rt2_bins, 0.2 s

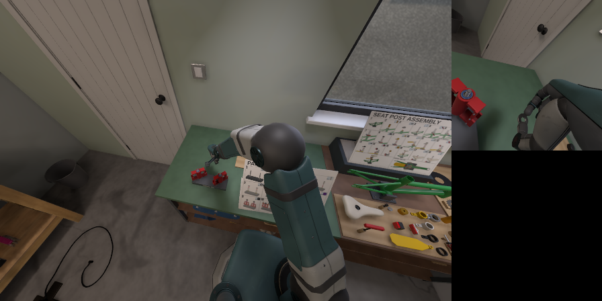R 423 473 155, 2 2 -100, 63 78 3, 8, tips 17 28 108, 18 58 109, 6 45 65. Base. Head 25 52. Camera 8 205 858, 56 26 -79, 42 -91 0

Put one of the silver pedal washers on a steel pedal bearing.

0 100 151 125 127 129 144 255 128 128 128 128 128 128 128 128 128 128 128 128 128 128
